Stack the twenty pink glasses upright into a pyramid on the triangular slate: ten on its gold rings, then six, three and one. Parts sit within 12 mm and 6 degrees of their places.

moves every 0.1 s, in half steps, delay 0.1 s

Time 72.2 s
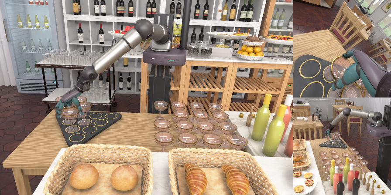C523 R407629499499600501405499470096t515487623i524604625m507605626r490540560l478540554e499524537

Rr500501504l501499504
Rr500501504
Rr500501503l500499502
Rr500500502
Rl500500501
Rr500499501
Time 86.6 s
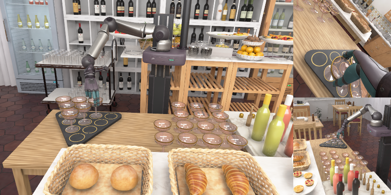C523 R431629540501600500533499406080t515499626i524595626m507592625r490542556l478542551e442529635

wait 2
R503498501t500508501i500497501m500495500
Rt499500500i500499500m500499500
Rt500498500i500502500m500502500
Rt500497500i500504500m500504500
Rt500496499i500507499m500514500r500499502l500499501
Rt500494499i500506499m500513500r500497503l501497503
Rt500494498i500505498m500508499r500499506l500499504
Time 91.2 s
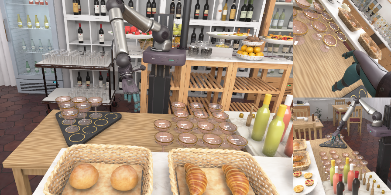C523 R491617505500600500540500408096t515488623i524606624m507606626r490540566l478539560e457499584

R623514432498496501500
R621514433498496501500
R610514439
R596514448501496502500
R577512459
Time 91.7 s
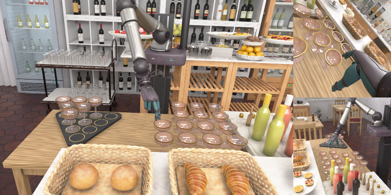C523 R517620489501600500542500409096t515488623i524606624m507606626r490540566l478539560e480497558

R557512470
R536510481
hold
R508502497
hold
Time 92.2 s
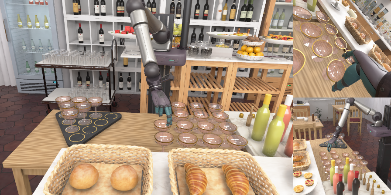C523 R526623484500600501544501410096t515488623i524606624m507606626r490540566l478539560e487498552

hold
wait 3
R497498503
R497500503
hold
hold
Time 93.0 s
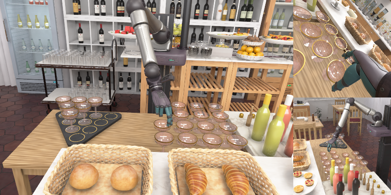C523 R526623484500600500544500410096t515488623i524606624m507606626r490540566l478539560e488499552

R499498503
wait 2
R498514501
R496532501
R496544501
R498546501
R499540503
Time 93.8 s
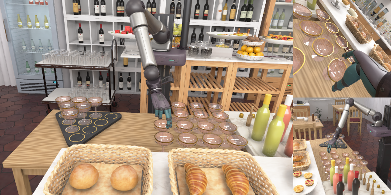C523 R526627484500600500543500410096t515488623i524606624m507606626r490540566l478539560e487502550

R499532503
R499518503
hold
hold
hold
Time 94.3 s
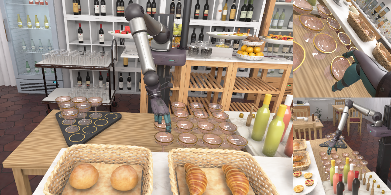C523 R526633484500600500544500410096t515488623i524606624m507606626r490540566l478539560e486507548

Rt500510502i500495502m500495500
hold
Rt500509501i500496501m500496500
Rt500505500i500501500m500496500
Rt500499500m500496500
Rt500497500m500496500
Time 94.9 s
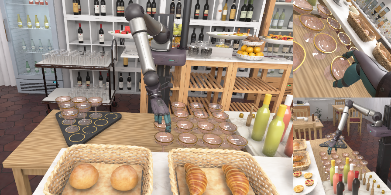C523 R526633484500600500544500410088t515498624i524602625m507600626r490540566l478539560e486507548

Rm500495500
Rm500495500
Rm500495500
Rm500495500
Rt500503501i500498501m500499500
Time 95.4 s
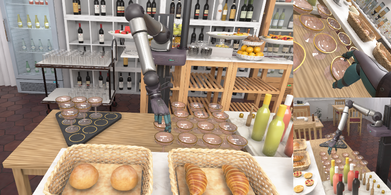C523 R526633484500600500544500410088t515495624i524604625m506593625r490540566l478539560e486507548

Rt500512502i500494502m500496500r500501498l501501498
Rt500520501i499490502m500492499r500500497
Rt501521501i499490502m500490499r500500497l501500497
R499498503m500488499r500500497l501500497
R491486505t500517501i500492502m500487499r500500497
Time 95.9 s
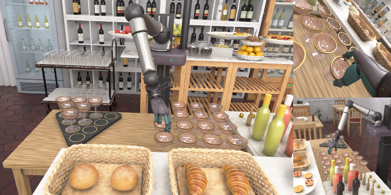C523 R526633484500600500544500410079t515501625i523599626m506592625r490540563l479539556e486507548

R478476510500502500500r500500497l500500498
R454466520498510501500r500500497l500500498
R432462530500518500500
R407460543499528498500r500501497l500501498
R390462549499538498500
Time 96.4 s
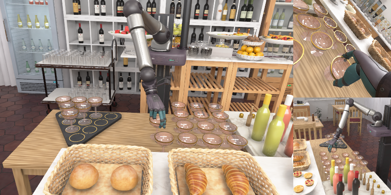C523 R516627488500600500536500407080t515501625i524600626m507592626r490540558l479540553e482501554

R380466552500544500500
R380470552500548500500r499501499l500501499
R384474551500548500500
R388476549500548500500
R391480551500548500500r500502499l500501499
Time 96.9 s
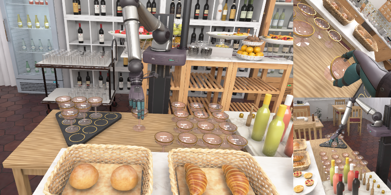C523 R495622497501600500508500400080t515501625i524600626m507592626r490541557l478541552e478493562

R392480548501550502500
R392482548501550502500
R392482548501550502500
R388484549500550500500
R385488553500548500500
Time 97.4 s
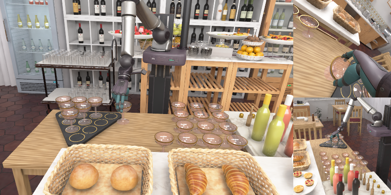C523 R470618508500600500470500405080t515501625i524600626m507592626r490543556l478542551e478485569

R381494554500548500500
R379502555501544502500
R392512548500538500500
R407520543500530500500
R435526531500520500500
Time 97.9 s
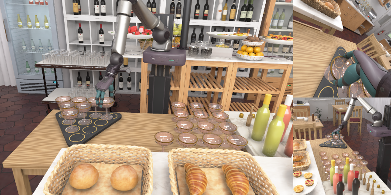C523 R448619518501600500444500417080t515501625i524600626m507592626r490543556l478542551e474486573

R458528519
R481520511
R491510505
hold
hold
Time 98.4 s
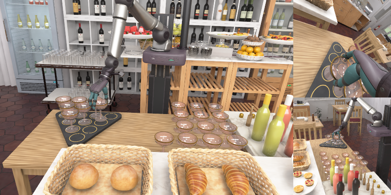C523 R442623520500600500440500420080t515501625i524600626m507592626r490543556l478542551e470490574

R503498501
hold
hold
hold
R503498503
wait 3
R503506501
R503514501499500498500
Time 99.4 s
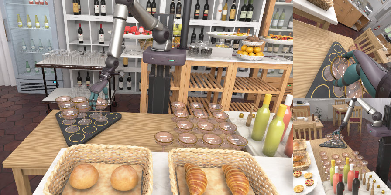C523 R442624520500600500440500420080t515501625i524600626m507592626r490543556l478542551e470490573

R501522502
R500524500
R501520502
R500514500
R501508502
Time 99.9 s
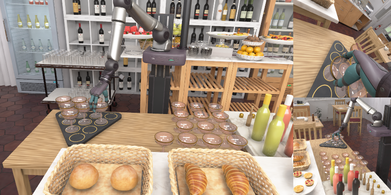C523 R442628520501600500440500420080t515501625i524600626m507592626r490543556l478542551e468493573

hold
hold
hold
R503498501t501513501i500494501m499491500
Rt500504500i500498500m500497500
Rt500499500i500501500m500501500
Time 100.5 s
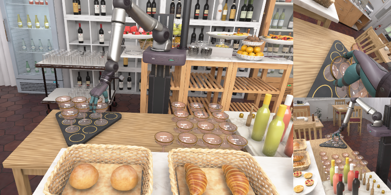C523 R442629520501600500440500420080t515500625i524599626m506592626r490543556l478542551e468494572

Rt500497500i500503499m500503500
R501498502t500495501m500505500
Rt500491498i500502499m500514499r500498503l501498503
Rt500491498i500505499m500511500r500497504l500499503
Rt500493498i500507498r500498507l500499504
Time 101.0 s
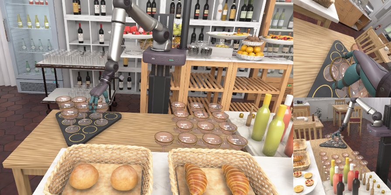C523 R442629520501600500440500420096t515489623i524602626m507605625r490541559l478541553e468494572

Rt500498499i500505498m500501500l500499502
Rt500501501i500501500r500499503l501498504
Rr500500502
Rr500500502l501499503
Rr500500502
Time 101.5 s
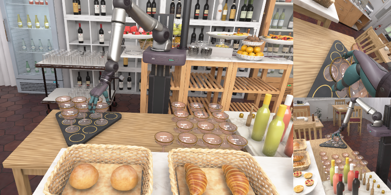C523 R442629520501600500440500420096t515487623i524606624m507606625r490540565l479539558e468494572

Rl500500501
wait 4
R501496502
R501482502
R504466501
R514456493
R528458482
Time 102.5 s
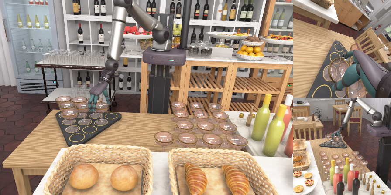C523 R442626520501600500440500420096t515487623i524606624m507606625r490540566l479539559e468493573

R551468463500496500500
R572478445500492500500
R594488429500486500500
R610492420501482502500
R616494413499480503500
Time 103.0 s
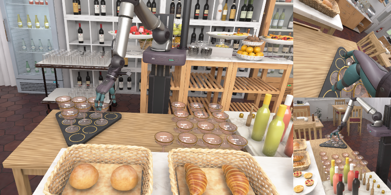C523 R457621509501600500445500416096t515487623i524606624m507606625r490540566l479539559e482487564

R620494412499478503500
R620494412500476500500
R618496413500474500500
R617496411500474500500
R618498413500474500500
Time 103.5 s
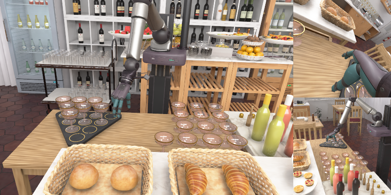C523 R478620492500600500458500409096t515487623i524606624m507606625r490540566l479539559e496488555

R618500413500474500500
R620502412500474500500
R618502413498474501500
R618502413498476501500
R616502413498478501500
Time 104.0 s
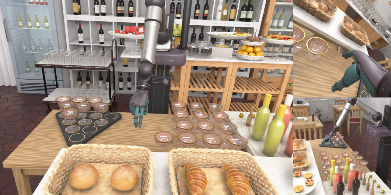C523 R502620473500600500475500403096t515487623i524606624m507606625r490540566l479539559e512492546

R611504417500480500500
R601506425500482500500
R585506439500486500500
R564508452
R546508467
